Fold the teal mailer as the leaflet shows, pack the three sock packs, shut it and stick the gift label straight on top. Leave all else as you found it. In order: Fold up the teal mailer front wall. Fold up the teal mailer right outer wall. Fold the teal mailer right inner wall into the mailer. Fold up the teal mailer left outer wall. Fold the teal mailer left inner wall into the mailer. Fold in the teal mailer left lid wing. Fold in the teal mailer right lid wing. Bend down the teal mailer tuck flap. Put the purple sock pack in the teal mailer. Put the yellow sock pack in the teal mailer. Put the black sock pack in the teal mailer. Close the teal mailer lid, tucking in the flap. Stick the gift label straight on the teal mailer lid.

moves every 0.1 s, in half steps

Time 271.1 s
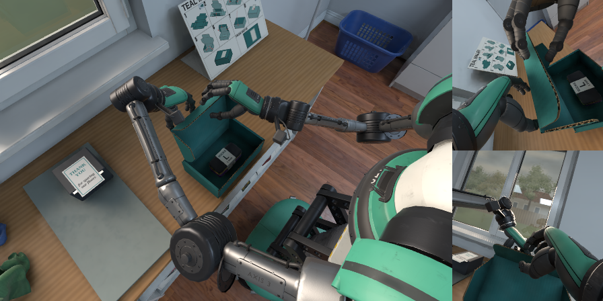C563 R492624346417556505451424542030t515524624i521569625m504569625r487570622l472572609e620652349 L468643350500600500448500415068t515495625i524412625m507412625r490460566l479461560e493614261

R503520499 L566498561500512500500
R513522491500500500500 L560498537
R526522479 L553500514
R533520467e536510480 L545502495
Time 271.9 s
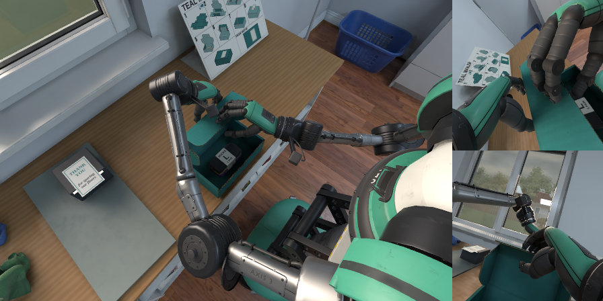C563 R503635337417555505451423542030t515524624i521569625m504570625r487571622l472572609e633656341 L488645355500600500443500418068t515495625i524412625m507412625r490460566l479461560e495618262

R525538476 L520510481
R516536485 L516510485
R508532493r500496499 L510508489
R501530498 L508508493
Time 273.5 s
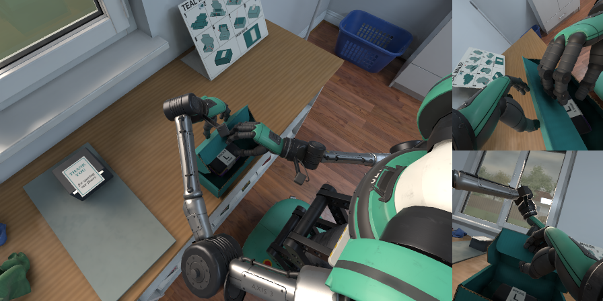C563 R510651331417556505451423541030t515524624i521569625m503569625r487568621l472572609e645657325 L494654350500600501443501418068t515495625i523411625m507412625r490460566l479461560e496626254

R520532481e525496457 L510534489497504501500
R515530487r500504501e519496456 L505532494497504501500i502502501
R512530488 L504532495
R511530490r500505502e515492463 L505530494497504501500t501499500i502500500
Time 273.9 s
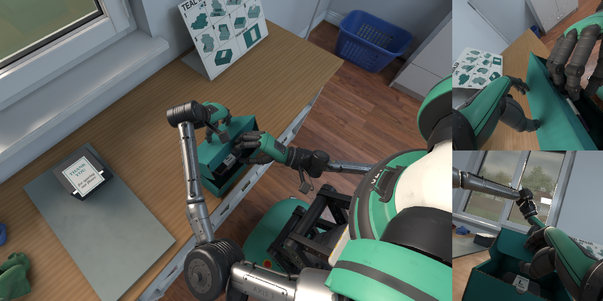C563 R514657327417556505451423542030t515524624i521569625m503569625r488567621l472572609e650656315 L495659349500600501442501419068t515495625i522411626m507412625r490460566l479461560e497628252

R511532490e514492476 L506528492497504501500t501495500i501502500m500503500r500499499l500499499
R511534492r499506502e512494488 L506528492497504501500t501490500i501504500m500505500r500500497l500500497
R508534493e511498505 L507528495t501490500i501505500l501500497
R502524496e506500512 Lt501494500m500502500r500500497l501500497
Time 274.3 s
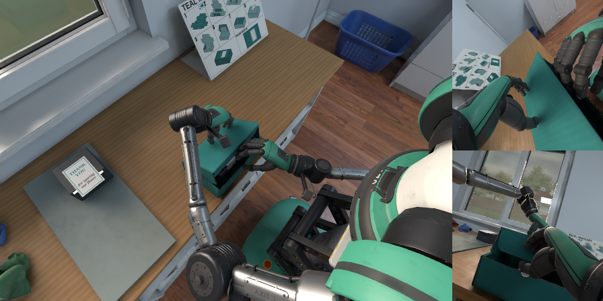C563 R517664324417556505451423542030t515524624i521569625m503569625r488569622l472572609e653654312 L497661348501600502441502420059t514488624i522411625m506416625r490460563l479461557e498629251

R496510503500498500500r499506500e500502509 Lt501500500m500499500r500500497l501499497
R496504505 Lt501502500i501503500m500498500r500500497
Lt501504500m500497500r500499498l500499499
Li501502500r500499500
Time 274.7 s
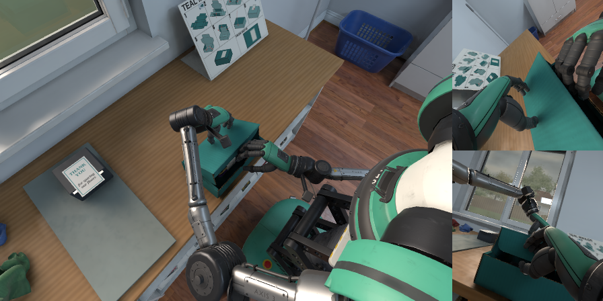C563 R517664324417555505451423541030t515524624i521569625m503569625r488569622l472572609e654654313 L497662348501600502440502420060t514488624i522411625m507415625r490460561l479460554e498629251

R496504505r499506501 L500516496t502505500m500498500r500499501l500500501
R504522497 L503522493497504501500i501501501r500500502l500501502
R514536489498500499500r499506501 L510530489496506500500t502504500r500500502l500501502
R525528481 L510536489495506502500r500500502l500500502
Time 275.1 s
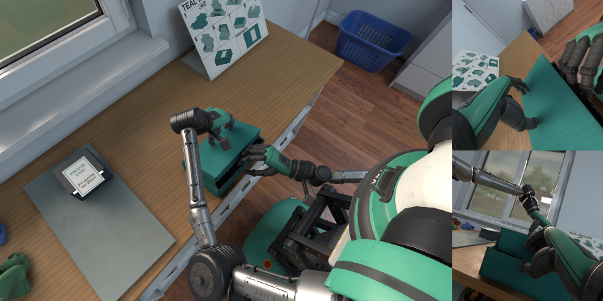C563 R519669322417556505451423542030t515524624i521569625m503569625r487569622l472572609e655654315 L498664347501600502439502421063t513490624i521411625m507413625r491459563l479461556e498630250

R533504478r500507500 L510538489496506503500t502504500l500500502
R535480488e536482490 L507540490497506501500i502501500r499500502
R529466499r500502500 L505532494497506501500
R519474502r500496500 L502520496
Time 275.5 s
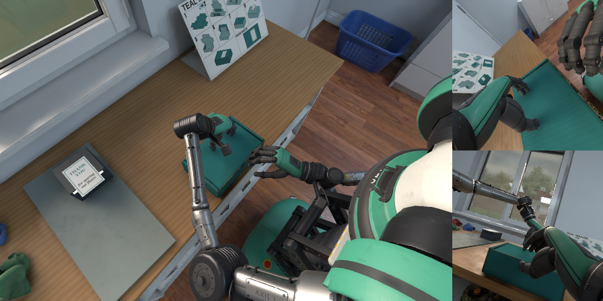C563 R526666320417556505451424542030t515524624i521569625m503569625r487576622l472572609e662650315 L499669346500600501436501423065t514493624i523412625m506413625r490459564l479461558e499632249

Rr500495500
Rr500496500 L499514497498502499500
R496500503
hold
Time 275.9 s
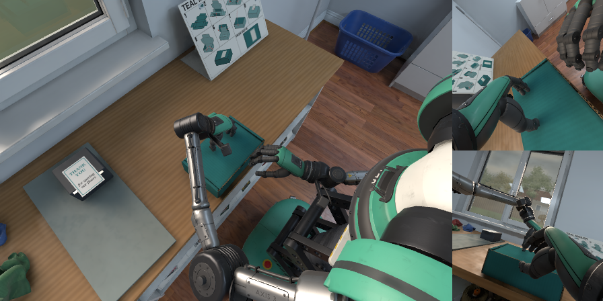C563 R527664320417556504451424542030t515524624i521569625m503569625r487570622l472572609e663650314 L499669346500600501435500424065t515493624i523412625m506413625r490459565l479461558e500632250

hold
Rt515507500i500511501m500505502
Rt539524493i502535497m500522504r499512502l499504500
Rt551544478i504555486m500555497r498539499l494519497
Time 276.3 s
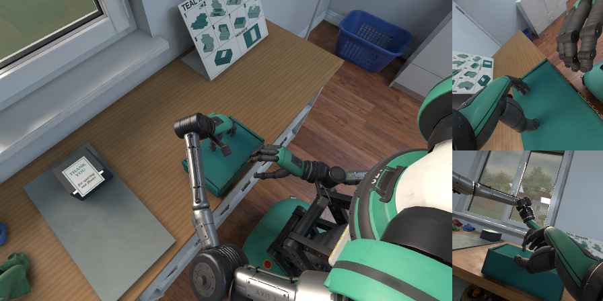C563 R527664320417556505451424542035t541536623i522591625m503582629r487576623l472574609e663650314 L499669346500600501435500424065t515493624i523412625m506413625r490459565l479461558e500632250

Rt538558462i505560473m501570482r497556490l491533491
Rt504561455i503538478m501559476r496560474l490541481
Rt493540468i501516488m501527484r497539476l494529483
Rt486521484i501507492m500510491l497516488
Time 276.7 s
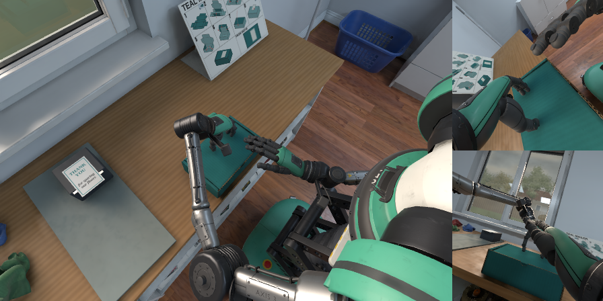C563 R527664320417556505451424542028t562601575i526639602m504648608r482642601l462616592e663650314 L499669346500600501435500424065t515493624i523412625m506413625r490459565l479461558e500632250

Rt491505499m500505494r500506494l499508493
R499500502t495502500l499505494 L500508496
R503502512499494493500l499503496 L498484495
R510502525499486488500e515492511 L496454494
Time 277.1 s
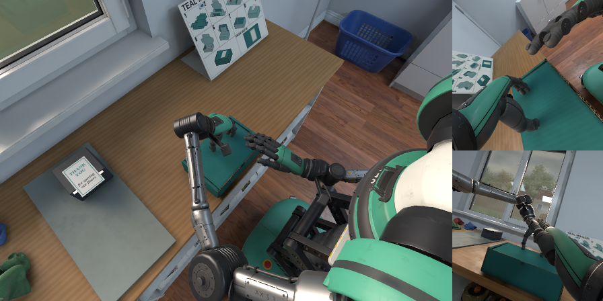C563 R527665322419558502447425541029t556604574i527643597m504653602r483645598l460622585e663650313 L499667345500600500435500424066t515493624i523412625m506412625r490459565l479461558e499631249

R515498534497480488500e518490588 L490436493503494499500t500492500i500504500m500507500
R518500542499474484500e514474675 L485448486507482495500t500485499i500508500m500510499r500500498l500500499
R519504549500470478500e502448705 L476468480511472490500t500496500i500504500m500503500r500500501l500500501
R518506555500470476500 L469478476514466489500t500495500i500507500m500505500
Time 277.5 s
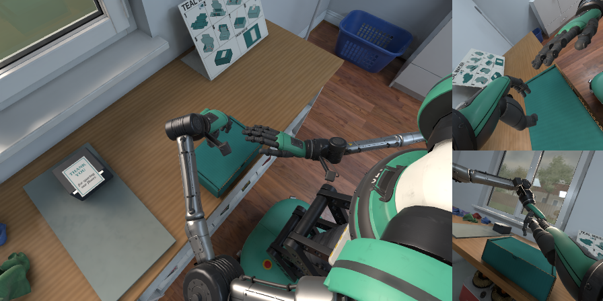C563 R530665329426566489434431531029t556604574i527643596m504653602r483645597l460623585e665644341 L496658343503600505444506417049t515483624i523418625m506420625r490459564l478461558e497630244

R516504554502472477500 L461480470513466491500t500494500i500510500m500508500
R514504553504472478500 L456482466515466492500t500491500i500512500m500512500
R514502553506472478500 L453484464517466493500t500496500i500502500m500502500
R513502557505474480500 L448488464516466494500t501489498i500505499m500505499r500500498l501500498
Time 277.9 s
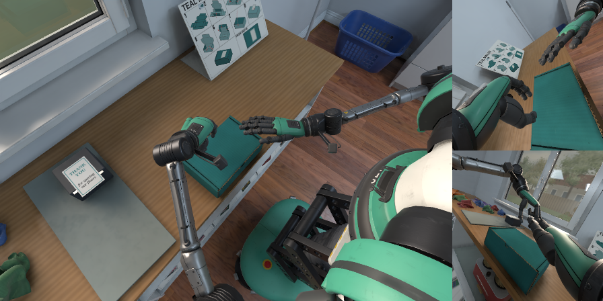C563 R534666341442579478418443512029t556604574i527643596m504653602r483645597l460623585e661625370 L486654336506598519470520407035t515477624i523427625m506427625r490459565l478461559e498632230

R510502554506478483500 L448490466513470495500t500499500i500503500m500502500r500500501l501500500
R505500545506482487500 L455494469511476496500t500499500i500503500m500503500r500500501
R504500533505484489500 L464494474510478498500t500493499i500505499m500505499r500500499l500500499
R503498530504486491500 L466496475510480498500t500501500i501500500m500501500r500500501l500500501
